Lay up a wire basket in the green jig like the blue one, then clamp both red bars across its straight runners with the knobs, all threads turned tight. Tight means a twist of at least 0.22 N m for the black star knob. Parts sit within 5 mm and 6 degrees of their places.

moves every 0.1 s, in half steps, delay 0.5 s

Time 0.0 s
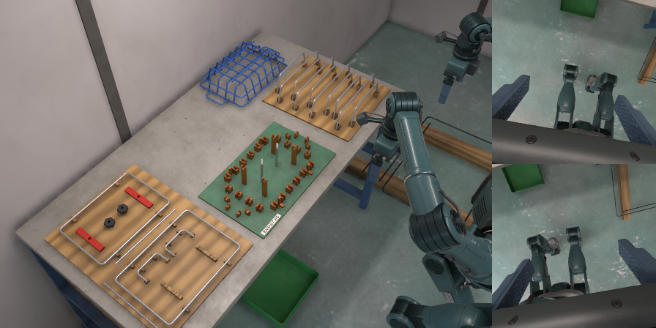C550 R646745522501600500563500578110e719708532 L586747453500600501563499578110e589706380

hold
R500496500 L500496500
R500484500e500484500 L500484500e500484500
R500470500e500468500 L500470500e500468500
R500456500e500458500 L500456500e500458500
R500448500e498456499 L500448500e502456501
R500448500e498456499 L500448500e502456501
R500456500e500458500 L500456500e500458500
R500462500e500458500 L500462500e500458500
R500460500e500458500 L500460500e500458500
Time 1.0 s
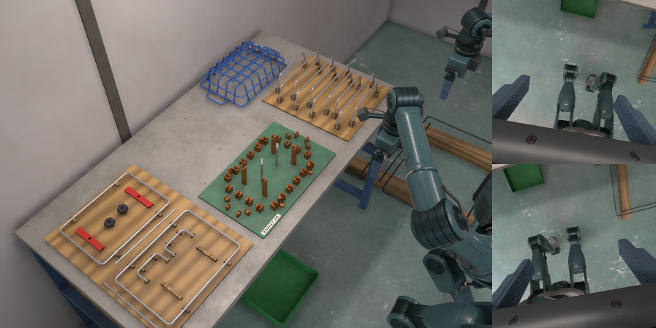C550 R646739522501600500563500578110e719702532 L585741453500600501563499578110e589700380

R500458500e500458500 L500458500e500458500
R500458500e500458500 L500458500e500458500
R500460500e500458500 L500460500e500458500
R500464500e502460501 L500462500e498460499
R500472500e503462503 L500472500e496462498
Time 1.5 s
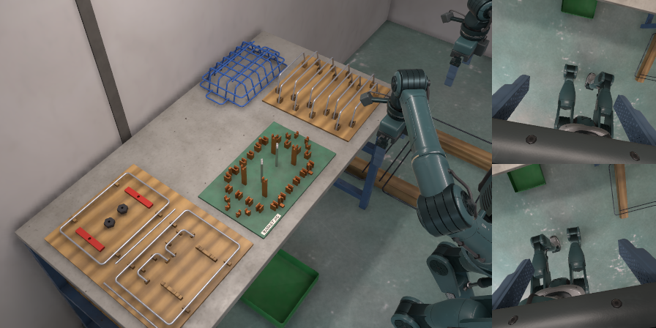C550 R646727522501600500563500578110e718690532 L585729453500600501563499578110e590689380

R500486500e503478503 L500486500e498476499
hold
hold
hold
hold
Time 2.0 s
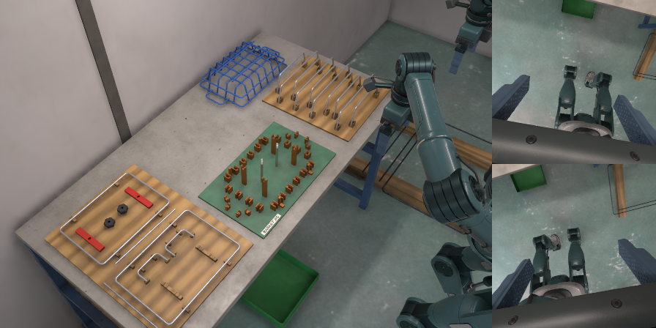C550 R646717522501600500563500578110e718679532 L586718453500600501563499578110e589678380

hold
B503499505
B511498515
B520497529
B528496541
B536495552
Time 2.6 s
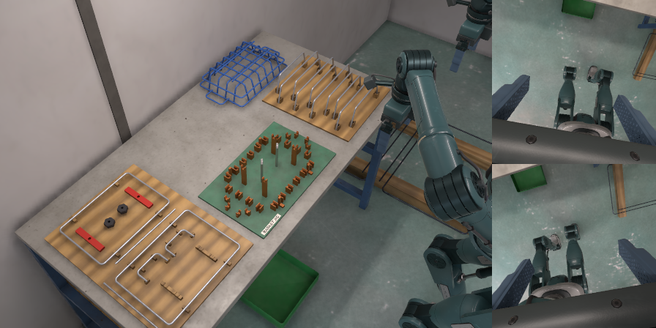C550 R646716522501600500563500578110e719679532 L586718453500600501563499578110e589677379

B543494561
B548494569
B550494574
B552494577
B552494577
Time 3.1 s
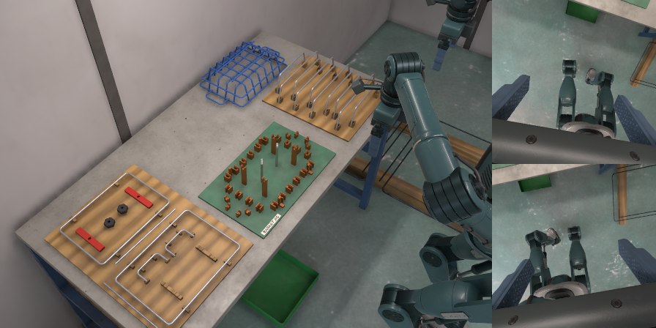C550 R631716525501600500555500583110e705679540 L577718450500600501555499583110e588677378

L500500500 B551495574
B548495570
B544495564
B538495555
B530495545
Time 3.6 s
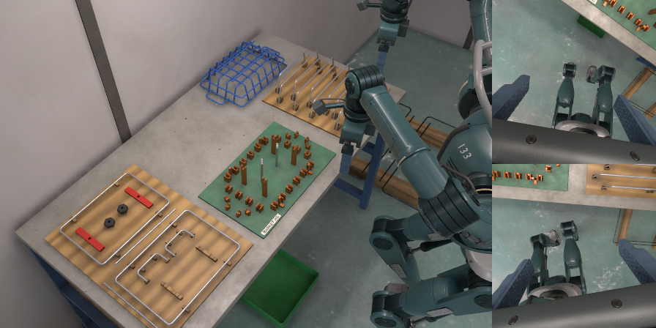C550 R582716524501600500528500596110e645679561 L553718437499600501528499596110e585677370

B522496533
B513498520
hold
hold
hold
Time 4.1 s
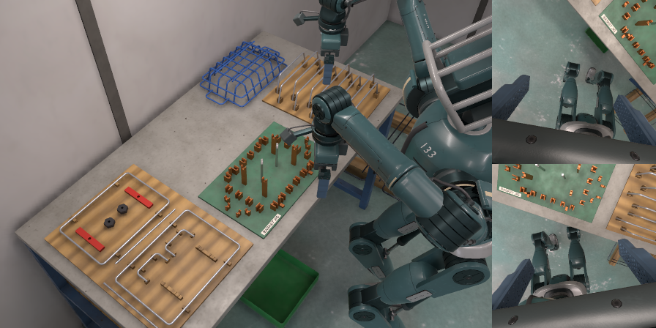C550 R548716514501600500508500600110e606679563 L538718423499600501508499600110e583677365

hold
hold
hold
hold
R504510521498512499460
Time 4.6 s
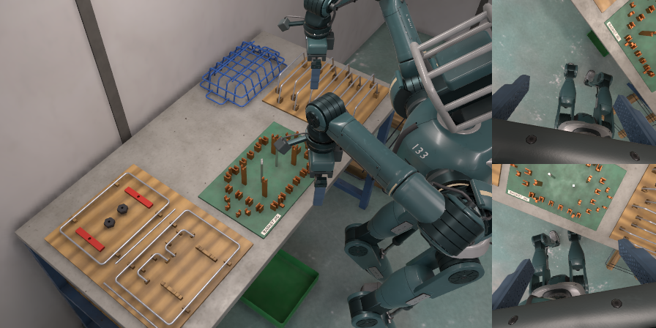C550 R542716511501600500503500600110e593679563 L536718419499600501503499600110e583677363

R509522544497522501460e514530542
R512532560495530502460e520546557
R513536567495536502460e526550558
R514536570496538500460e526558558
R514536570496538500460e527562556
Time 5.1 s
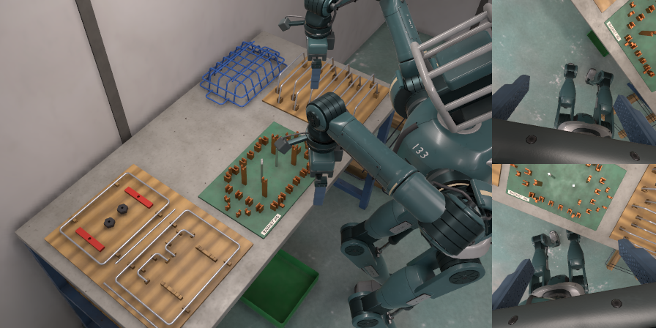C550 R542716511501600500504500600109e593679563 L536718419499600501503499600110e583677363

R513538569495538502460e530564551
R513538569495538502461e531570547
R514536570497536503500e532572541
R516536571497536503500e534574537
R517538569497538503500e534574531
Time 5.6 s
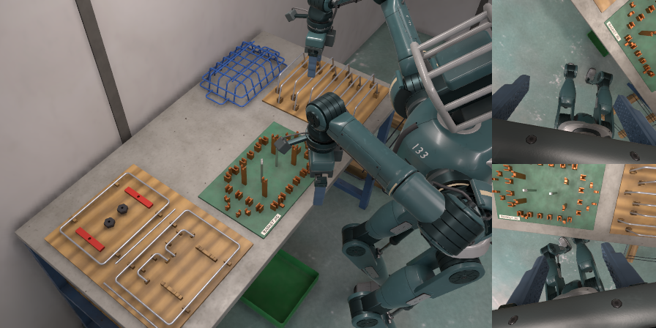C550 R545726530498600496537505593060e600694580 L535718419499600501503499600110e583677363

R518540567497538503500
R521540566497536503500
R521540564498538504500
R524542563498538504500
R527544562498538504500
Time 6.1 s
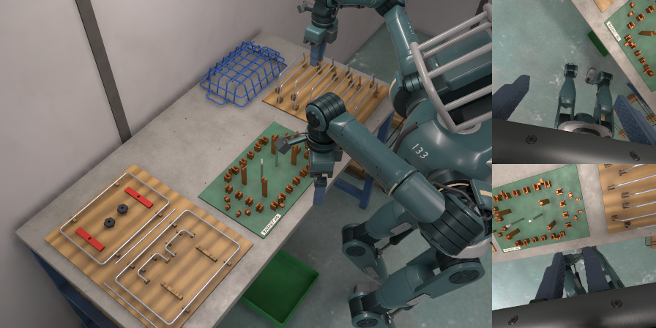C550 R549736549493599493567510574021e610714591 L535718419499600501503499600110e583677363

R530546560498538505500e550572501
R534548557498536505500e555564494
R538548552500536504500e561558490
R540550547500538504500e564550485
R545550542500538504500e573542480
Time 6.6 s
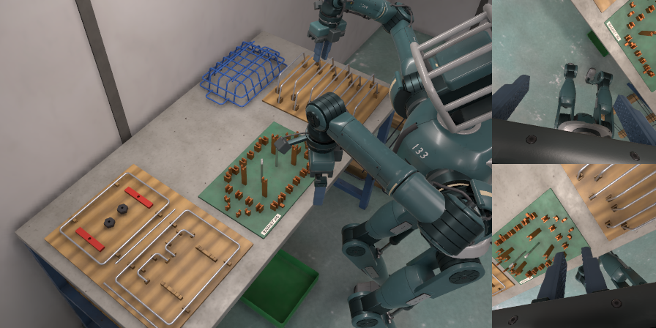C550 R556747566487599493588515546021e621734594 L535718419499600501503499600110e583677363

R550552536500538504500e582534473
R555552529500538504500e587526467
R556552521500538504500e592518461
R558552517500536504500e593510454
R560552514500536504500e594498448
